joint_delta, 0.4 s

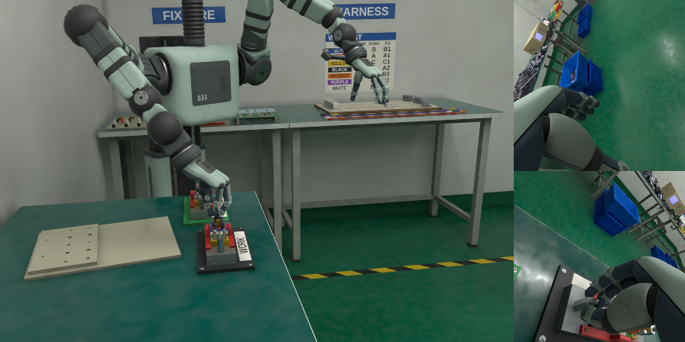R joints 133 43 10 103 3 -8 -67, 526 -291 61, -1 -1 -100, 84 54 -1, 5, tips 10 30 105, 20 51 105, 5 44 104, -9 36 48. L joints 157 -15 -39 121 -40 -6 -5, 482 289 235, 0 0 -100, -100 0 0, 81, tips 13 10 103, 18 -89 104, 3 -89 105, -11 -90 102. Torso joints 687. Base. Camera 1299 -837 416, -73 63 -27, 66 75 -3

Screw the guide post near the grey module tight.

R386423496236323031184507t501496500i500503500m500506500r500500502 L500500501500500500501500 B500500500
